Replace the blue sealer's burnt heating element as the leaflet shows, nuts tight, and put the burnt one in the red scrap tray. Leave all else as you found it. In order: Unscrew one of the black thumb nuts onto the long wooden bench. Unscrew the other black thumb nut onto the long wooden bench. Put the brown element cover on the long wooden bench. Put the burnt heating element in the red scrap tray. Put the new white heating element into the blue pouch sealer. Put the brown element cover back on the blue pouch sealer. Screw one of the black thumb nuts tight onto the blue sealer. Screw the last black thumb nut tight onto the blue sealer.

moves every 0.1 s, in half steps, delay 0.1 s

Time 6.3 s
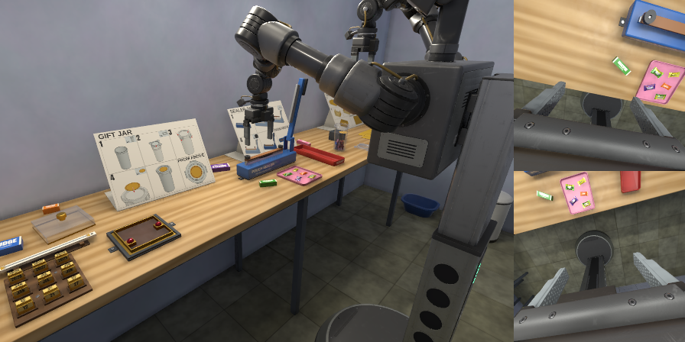C523 R599524541500600500571500570110e655460572 L503585523500600500571500570110e502491465

hold
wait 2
B500500503
B500500511
B500500524
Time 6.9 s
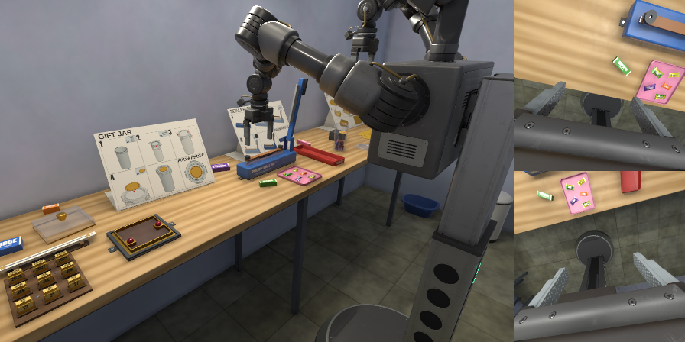C523 R598524541500600500570500571110e653460572 L502585521500600500570500571110e502491463

L498500496 B500500537
B500500548
R496498495 B500500557
L499500496 B500500565
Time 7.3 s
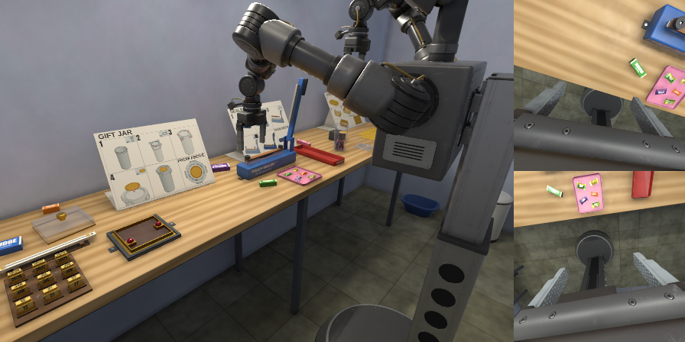C523 R586524535500600500560500580110e637460574 L494585503500600500560500580110e501491445

B500500572
R500500498 B500500574
B500500577
B500500577
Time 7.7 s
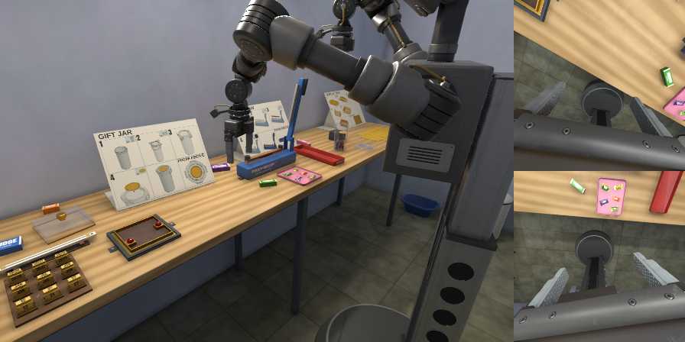C523 R569524523500600500541500591110e609460571 L486585470500600500541500591110e506491416

B500500575
B500500569
B500500562
B500500554
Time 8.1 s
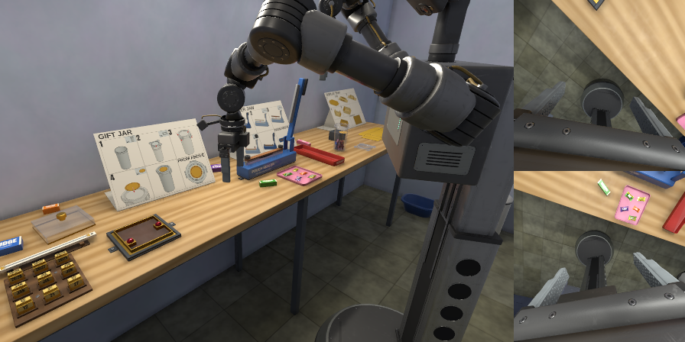C523 R555524507500600500521500598110e584460563 L485585438500600500521500598110e516491389

B500500544
B500500533
R501500504 L499498504 B500500521
hold
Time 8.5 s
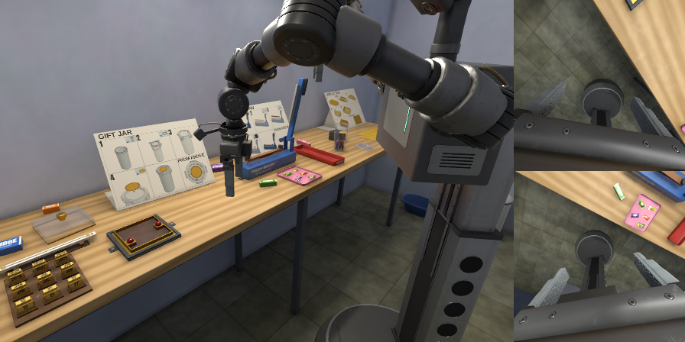C523 R549524499500600500510500599110e573460558 L487585423500600500511500599110e523491378

L500498506 B507500501
B520500499
B534500500
R485504500 L488508499 B545500500
